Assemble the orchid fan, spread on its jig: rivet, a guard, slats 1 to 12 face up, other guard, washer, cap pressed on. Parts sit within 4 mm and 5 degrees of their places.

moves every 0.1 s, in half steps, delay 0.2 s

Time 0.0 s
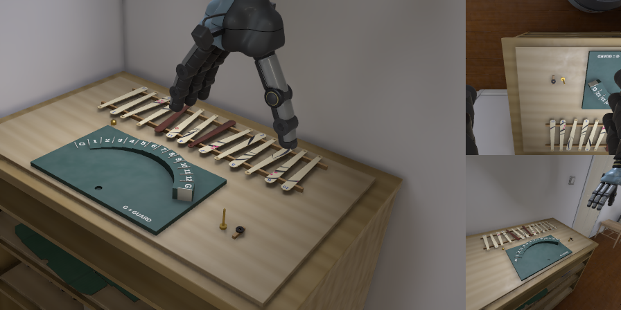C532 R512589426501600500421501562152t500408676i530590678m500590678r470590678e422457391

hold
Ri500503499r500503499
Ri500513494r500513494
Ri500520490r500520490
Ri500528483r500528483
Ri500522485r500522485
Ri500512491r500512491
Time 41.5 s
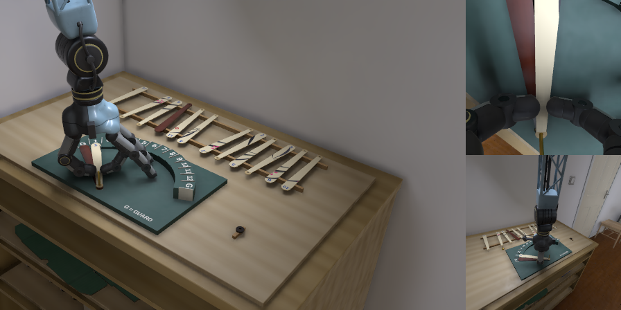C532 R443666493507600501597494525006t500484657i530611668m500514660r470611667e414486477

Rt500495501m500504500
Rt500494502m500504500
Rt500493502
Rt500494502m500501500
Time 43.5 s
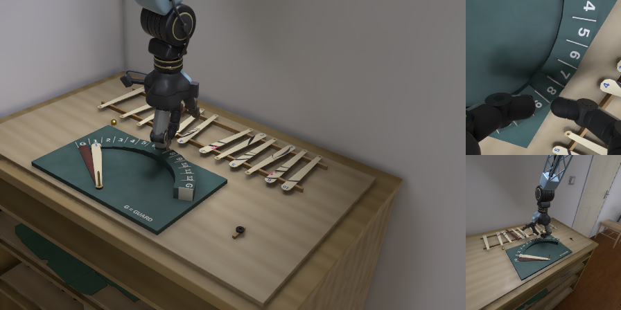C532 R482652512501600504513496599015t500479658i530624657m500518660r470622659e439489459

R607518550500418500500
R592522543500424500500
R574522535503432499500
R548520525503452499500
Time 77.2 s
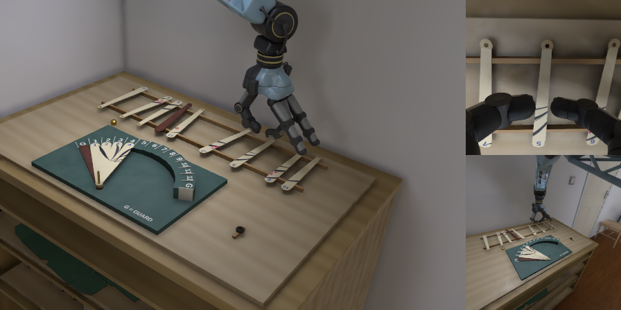C532 R534657534502600497580496440015t500479658i530624657m500518660r470624657e443533489

R502502501
hold
hold
hold
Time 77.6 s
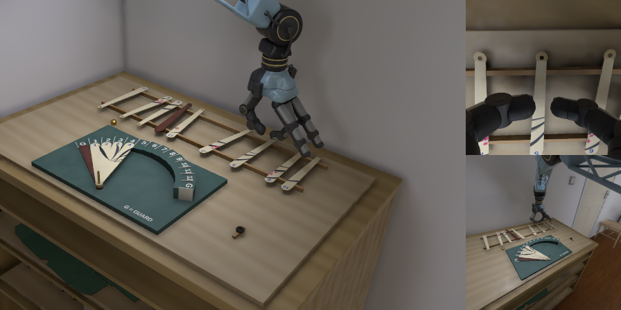C532 R537659536502600498579497438015t500479658i530624657m500518660r470624657e445537489

R494516499
R489532495500502500500e493512510
R489538495
R495532497
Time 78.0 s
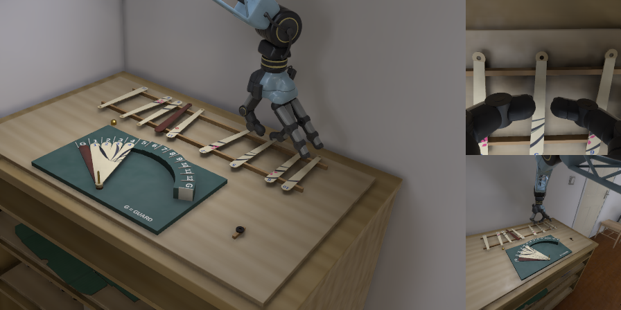C532 R537659536503600498579497438015t500479658i530624657m500518660r470624657e445537489

R499522497
R501514498t500502500m500499500
R500504500t500505500m500496500
R500502500
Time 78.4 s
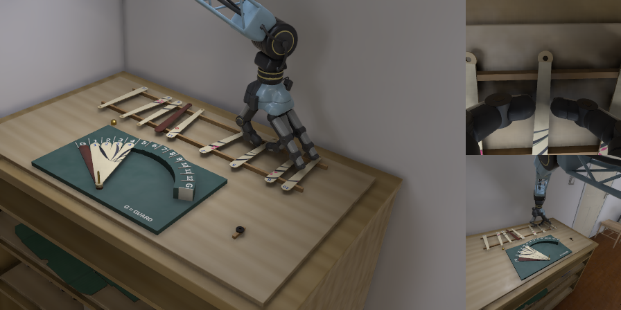C532 R536667535502600498578497438015t500479658i530624657m500518660r470624657e445540491

R500500500497500496500t500504500m500496500
R500500500496500494500t500499500m500499500
R497494501494500493500t500501499i500499501m500496498r500498502
R497486501495498496500i500496503r500494505
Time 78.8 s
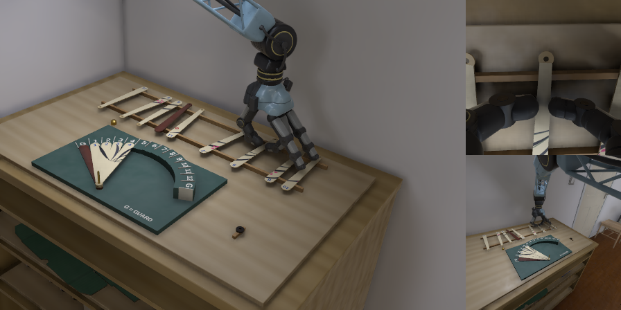C532 R536667535504600497578495438009t500483658i530624657m500516660r470624657e445541491

R496474500499494497500t500503499i500495505m500495498r500493506
R493462497500484500500i500495504r500492506
R481454489500460500500i500493505r500493505
R463452480500436500500i500494505r500494505
